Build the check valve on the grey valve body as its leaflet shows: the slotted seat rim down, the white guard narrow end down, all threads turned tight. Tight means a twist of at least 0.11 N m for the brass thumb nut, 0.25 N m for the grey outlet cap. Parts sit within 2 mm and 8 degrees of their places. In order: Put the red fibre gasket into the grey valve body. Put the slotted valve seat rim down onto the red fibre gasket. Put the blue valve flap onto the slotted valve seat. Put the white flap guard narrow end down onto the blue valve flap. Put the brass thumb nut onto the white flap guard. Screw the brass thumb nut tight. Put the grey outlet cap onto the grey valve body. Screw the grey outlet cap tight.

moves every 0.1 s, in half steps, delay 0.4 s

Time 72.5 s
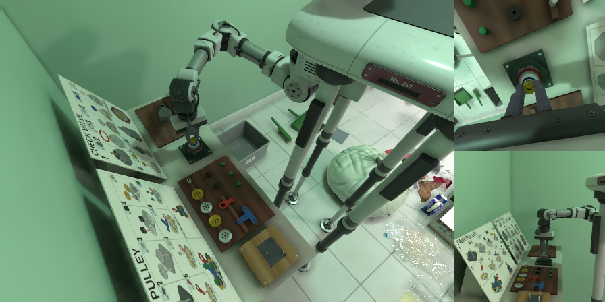C554 R469672388500600501407501464020e496616474

R500500498500606502500
R500500498498606500500e508478500
R498500498498608500500
R500500498500608500500
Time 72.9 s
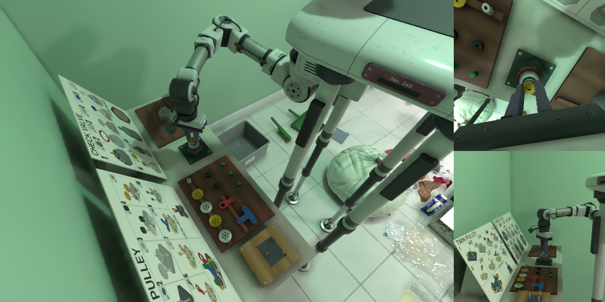C554 R469672388500600501409500540020e497612473

R500500498500606500500e507472494
R500500498500606500500e503486497
R500500498500608500500e499508504
R500500498500608500500
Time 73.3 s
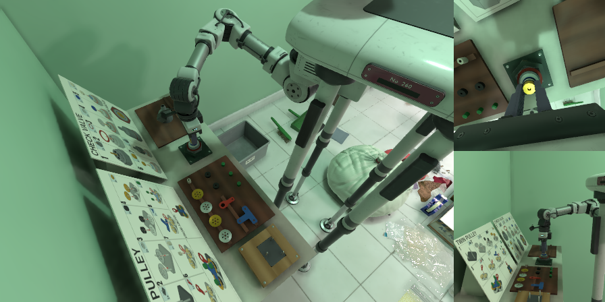C554 R469672388500600500464500593020e499606473

R500500498500606500500e502494500
R500500498500600500500e497514503
R500500498500564500500
hold
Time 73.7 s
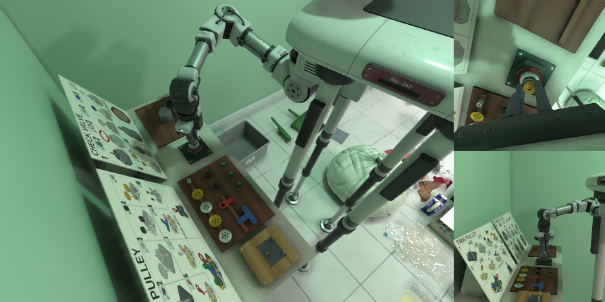C554 R469672388500600500540500591020e500603472

R500500498498504500500
hold
hold
R500498498498498500510
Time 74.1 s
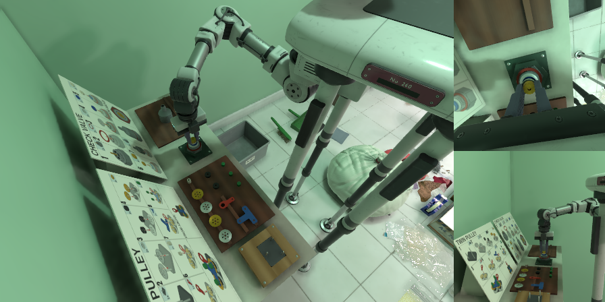C554 R469672388500600501584500555020e499603472

hold
hold
R500500500
R500502502500492500500
R500500502500456500500
